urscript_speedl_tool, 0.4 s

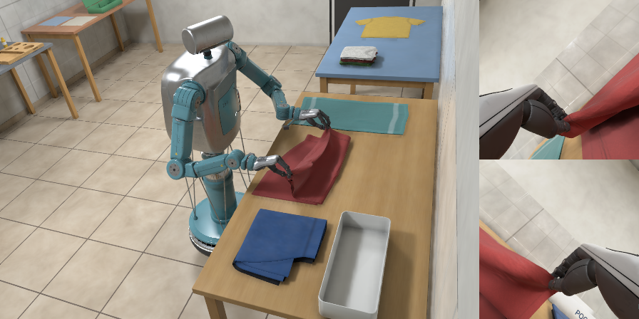R 56 1048 1316, 68 69 -26, 64 -73 -24, 0, tips 16 39 125, 21 53 126, 3 51 125. L 272 1086 1696, 68 68 -26, -64 73 24, 1, tips 16 -36 125, 22 -52 126, 7 -52 126. Base. Camera 1971, -8 58 81, 99 13 0

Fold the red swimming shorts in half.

speedl(in_tool([0.003, -0.127, -0.022, -0.12, 0.00, -0.01]), a=5) # right
rq_move(255) # right
set_thumb([0.000, 0.000, 0.000]) # right
set_index([0.000, 0.000, 0.000]) # right
set_middle([0.000, 0.000, 0.000]) # right
speedl(in_tool([-0.001, 0.059, -0.014, 0.11, 0.01, 0.00]), a=5) # left
rq_move(255) # left
set_thumb([0.000, 0.000, 0.000]) # left
set_index([0.000, 0.000, 0.000]) # left
set_middle([0.000, 0.000, 0.000]) # left
set_base([0.000, 0.000, 0.000])
